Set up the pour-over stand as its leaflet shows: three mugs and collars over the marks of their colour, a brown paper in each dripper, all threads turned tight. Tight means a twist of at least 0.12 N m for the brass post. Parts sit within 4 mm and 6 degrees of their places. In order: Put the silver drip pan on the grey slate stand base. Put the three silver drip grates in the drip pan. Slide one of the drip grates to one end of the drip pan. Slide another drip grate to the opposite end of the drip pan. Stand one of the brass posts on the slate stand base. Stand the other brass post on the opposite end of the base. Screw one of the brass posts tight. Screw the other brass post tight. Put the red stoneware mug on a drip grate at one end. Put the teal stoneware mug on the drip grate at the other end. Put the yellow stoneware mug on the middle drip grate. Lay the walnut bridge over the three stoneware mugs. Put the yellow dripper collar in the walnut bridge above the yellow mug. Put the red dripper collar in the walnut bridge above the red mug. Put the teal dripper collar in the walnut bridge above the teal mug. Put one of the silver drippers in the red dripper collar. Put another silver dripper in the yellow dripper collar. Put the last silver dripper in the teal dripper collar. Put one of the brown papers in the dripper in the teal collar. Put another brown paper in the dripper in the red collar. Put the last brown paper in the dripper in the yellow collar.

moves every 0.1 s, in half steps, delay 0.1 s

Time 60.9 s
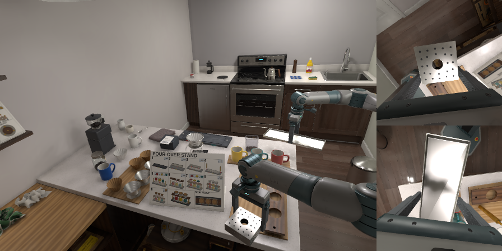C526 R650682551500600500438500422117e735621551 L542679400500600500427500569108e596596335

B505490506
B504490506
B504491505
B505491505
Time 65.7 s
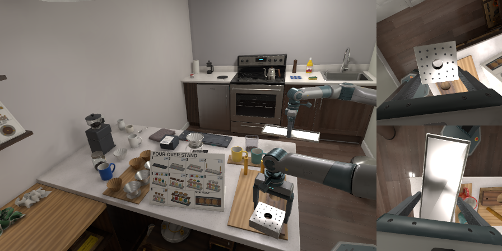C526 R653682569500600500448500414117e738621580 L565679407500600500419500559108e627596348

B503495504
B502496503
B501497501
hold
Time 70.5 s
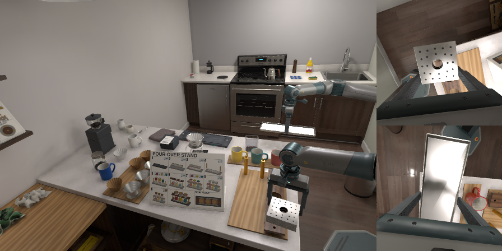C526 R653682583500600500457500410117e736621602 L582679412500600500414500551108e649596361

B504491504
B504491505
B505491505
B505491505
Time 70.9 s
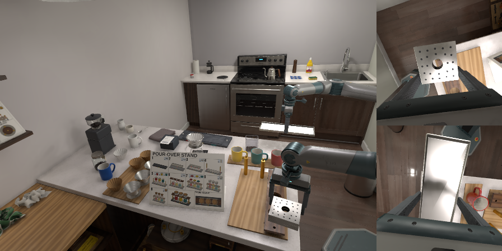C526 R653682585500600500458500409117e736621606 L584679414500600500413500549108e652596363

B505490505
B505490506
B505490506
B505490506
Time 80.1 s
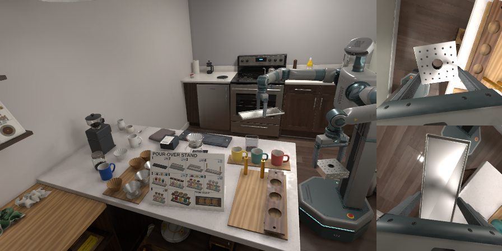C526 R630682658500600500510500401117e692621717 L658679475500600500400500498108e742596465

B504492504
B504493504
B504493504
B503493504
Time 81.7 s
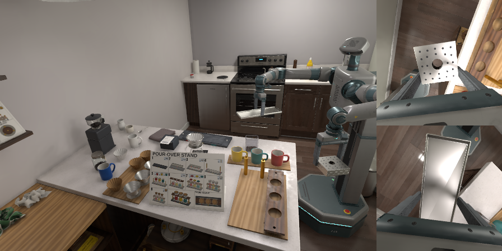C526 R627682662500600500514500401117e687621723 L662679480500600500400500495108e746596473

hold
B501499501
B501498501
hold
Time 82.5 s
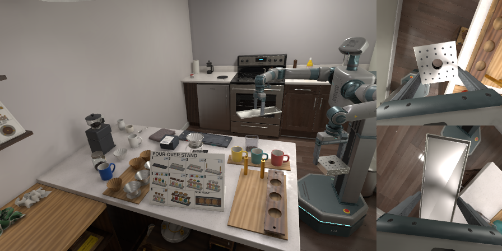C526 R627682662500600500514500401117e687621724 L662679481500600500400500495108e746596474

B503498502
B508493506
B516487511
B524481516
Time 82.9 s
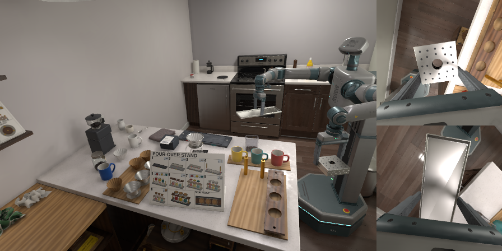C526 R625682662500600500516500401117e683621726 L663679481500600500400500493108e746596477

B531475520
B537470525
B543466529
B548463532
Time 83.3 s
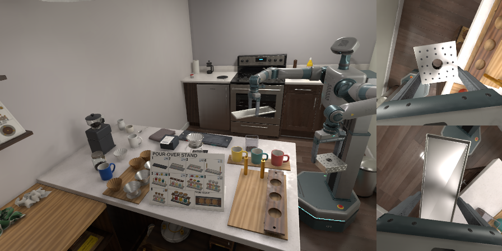C526 R614682666500600500521500402117e665621733 L661679488500600500401500487108e745596489

B552460534
B555458537
B557456538
B558456538
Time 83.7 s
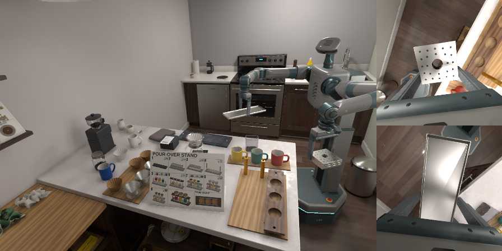C526 R594682670500600500531500405117e638621742 L660679497500600500403500477108e743596508

B558456538
B557457538
B554458536
B550461534
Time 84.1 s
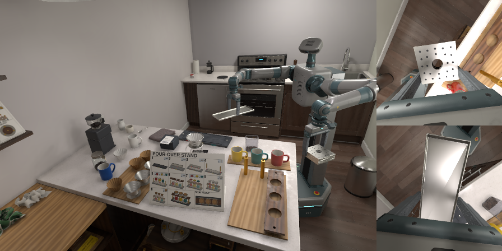C526 R570682672500600500542500409117e609621748 L656679509500600500406500466108e739596527

B546464531
B541468528
B535473523
B528478519
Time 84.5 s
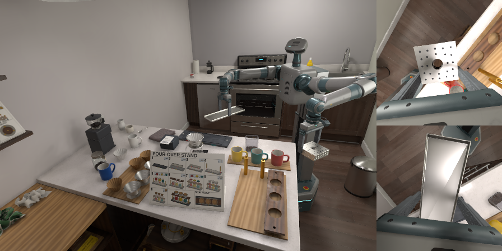C526 R554682672500600500550500413117e586621751 L653679516500600500409500458108e734596541

B521483514
B514489510
hold
B501499501
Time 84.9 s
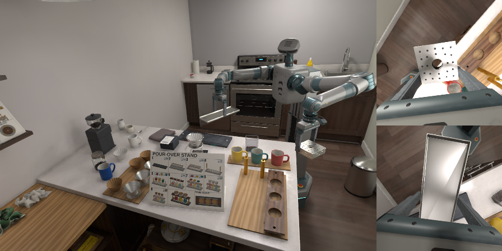C526 R548682671500600500552500415117e578621751 L652679519500600500410500455108e732596546

B500499500
B502499501
B503498502
B504498502
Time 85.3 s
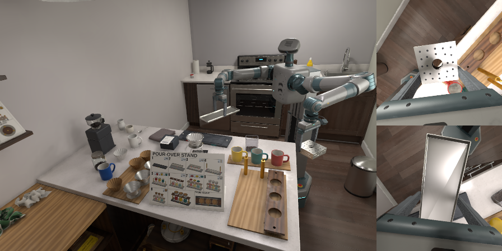C526 R548682671500600500552500415117e577621751 L653679518500600500411500455108e732596546

B505497503
B506497503
B507497504
B507497504
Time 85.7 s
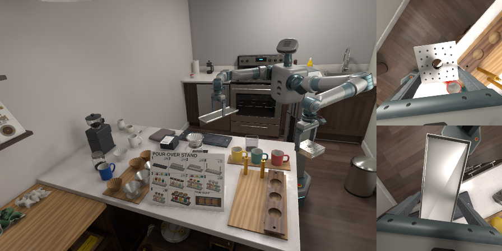C526 R546682670500600500553500415117e574621751 L651679519500600500411500454108e731596547

B508496505
B508496505
B509496505
B509495505
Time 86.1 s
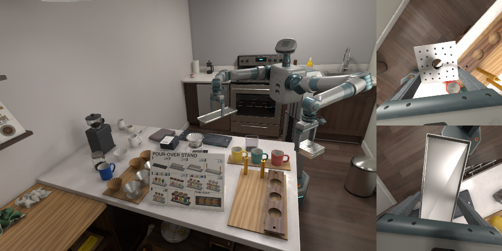C526 R543682669500600500554500416117e570621750 L650679519500600500412500453108e729596549

B510495506
B510495506
B510495506
B510495506
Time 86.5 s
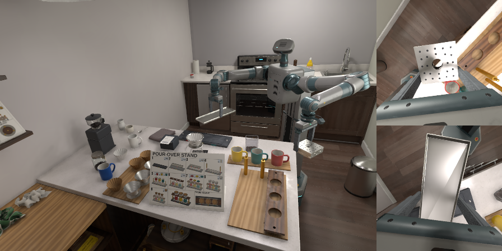C526 R539682668500600500555500417117e565621750 L649679520500600500412500452108e728596550

B510495506
B510495506
B510495506
B510495506
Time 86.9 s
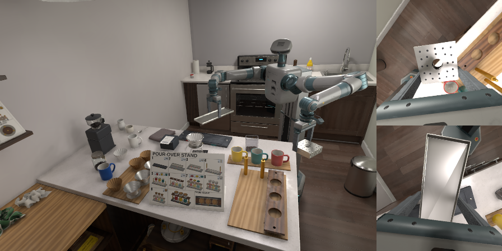C526 R535682666500600500557500418117e560621748 L648679520500600500413500450108e726596552

B509495505
B509496505
B508496505
B508496505
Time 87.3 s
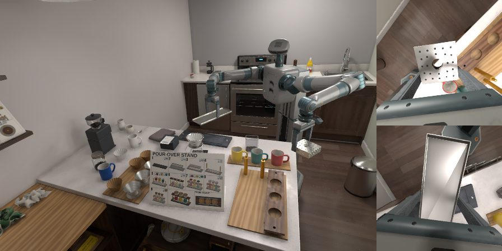C526 R532682665500600500558500419117e556621747 L647679521500600500414500449108e724596554

B507496504
B506497504
B505497503
B505498503
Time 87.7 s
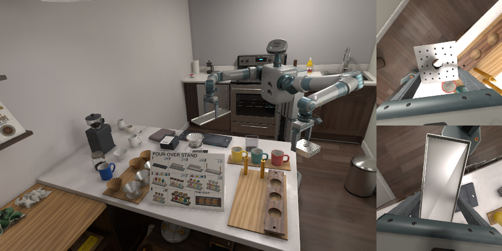C526 R529682664500600500559500419117e552621747 L646679521500600500415500448108e723596555

B504498502
B503499502
B502499501
hold
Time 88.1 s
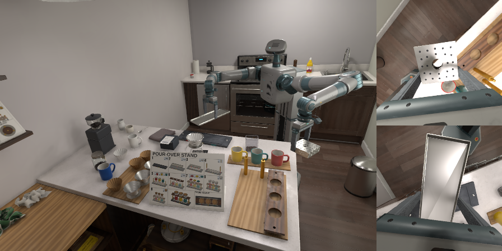C526 R528682664500600500560500420117e551621746 L646679521500600500415500448108e723596556

B501499501
hold
B502499501
B503499501
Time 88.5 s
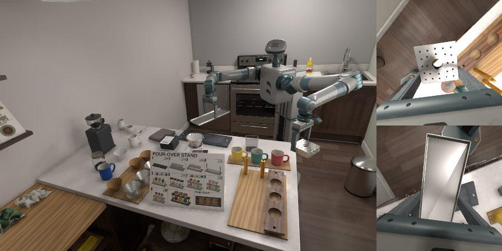C526 R528682664500600500560500420117e550621746 L646679521500600500415500447108e723596556

B504498502
B505497503
B506497504
B507497504
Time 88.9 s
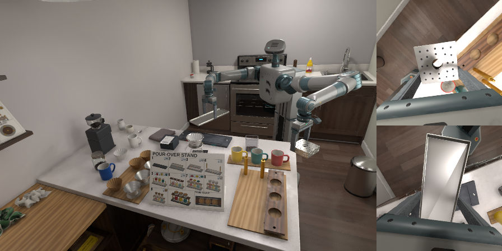C526 R526682663500600500560500420117e548621746 L645679521500600500415500447108e722596557

B507497504
B508496505
B509495505
B509495506
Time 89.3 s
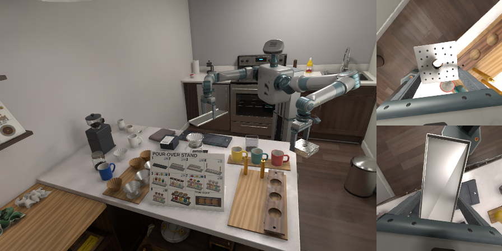C526 R524682661500600500561500421117e544621745 L644679522500600500416500446108e720596558

B509495506
B510495506
B510495505
B510495506
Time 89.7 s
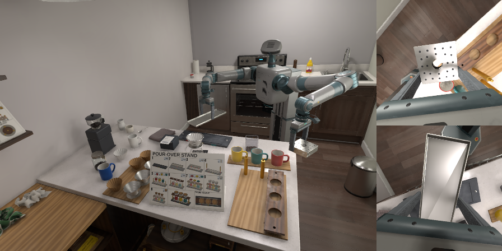C526 R520682660500600500563500422117e539621743 L643679522500600500417500444108e718596560

B510495506
B510495506
B509496505
B509496505
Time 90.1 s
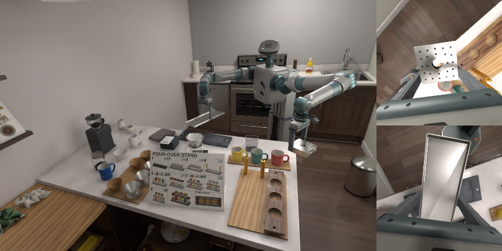C526 R516682658500600500564500423117e534621742 L642679523500600500418500443108e717596561

B509496505
B508496505
B507496505
B507496504
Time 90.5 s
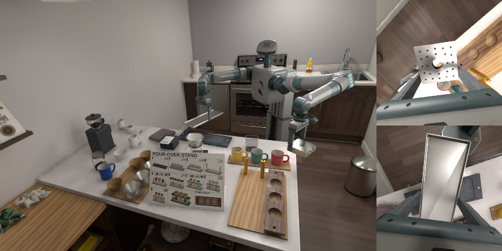C526 R514682657500600500565500424117e530621741 L641679523500600500419500442108e715596563

B506497503
B505498503
B503498502
B503499502
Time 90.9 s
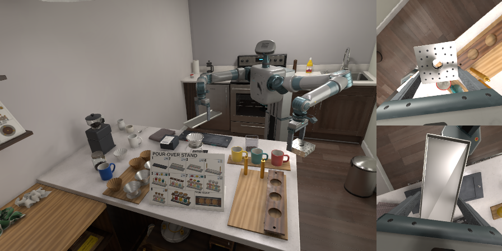C526 R512682656500600500566500425117e527621740 L640679523500600500419500441108e714596564

hold
hold
B500499500
B501499501
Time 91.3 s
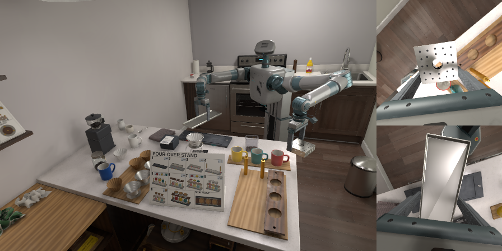C526 R511682655500600500566500425117e527621740 L640679523500600500419500441108e714596564

B503498502
B504498502
B505498502
B505498503
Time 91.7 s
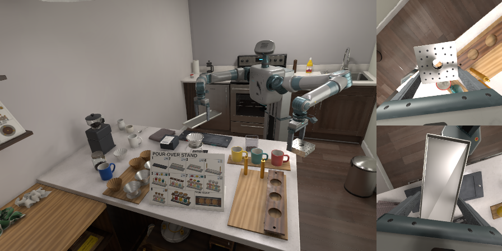C526 R510682655500600500566500425117e525621739 L640679523500600500420500440108e713596564

B506497504
B507496504
B508496504
B508496505
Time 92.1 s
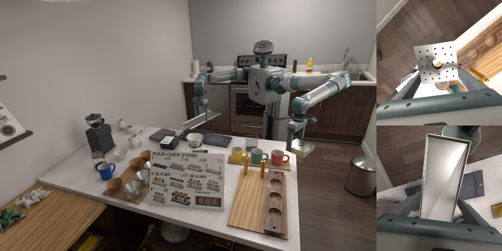C526 R508682654500600500567500426117e522621738 L639679523500600500420500439108e712596565

B509495506
B509495506
B510495506
B510495506
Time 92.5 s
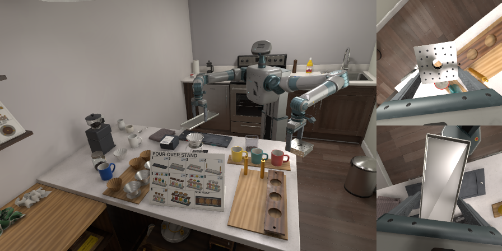C526 R505682652500600500569500427117e517621736 L638679524500600500421500438108e710596567

B510495506
B510495506
B510495505
B510495506
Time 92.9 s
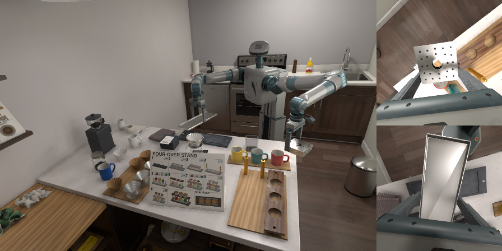C526 R502682650500600500570500428117e512621735 L637679524500600500422500437108e708596568

B509496506
B509496505
B509496505
B508496505
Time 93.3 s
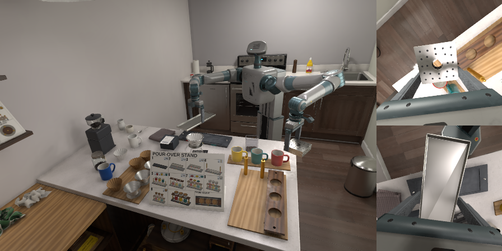C526 R498682648500600500571500429117e508621733 L635679524500600500424500436108e706596570

B507496504
B506496503
B506497504
B505498503
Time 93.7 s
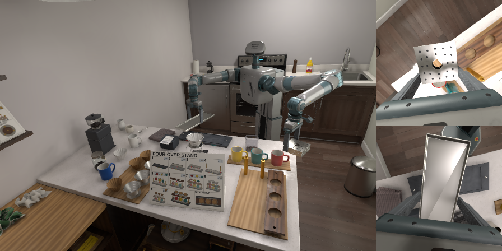C526 R496682647500600500572500430117e505621732 L634679525500600500424500435108e705596571

B504498502
B503498502
hold
hold
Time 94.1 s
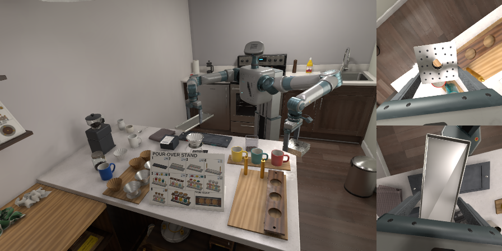C526 R495682646500600500572500431117e503621731 L634679524500600500425500434108e704596571

B503499501
B507497504
B507497504
hold
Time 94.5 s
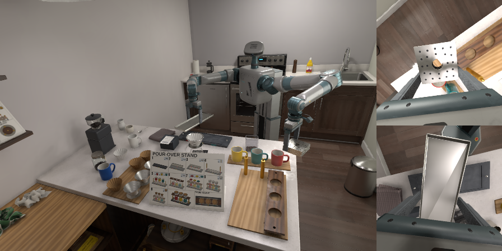C526 R494682645500600500573500431117e501621730 L634679524500600500425500434108e703596572

hold
hold
hold
hold
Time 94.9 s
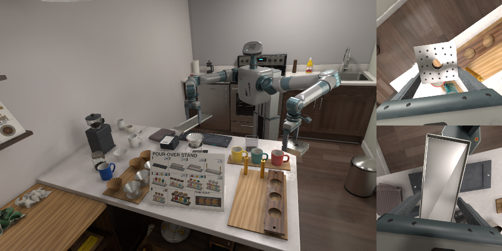C526 R493682645500600500573500431117e501621730 L633679525500600500425500434108e703596572

hold
hold
hold
hold
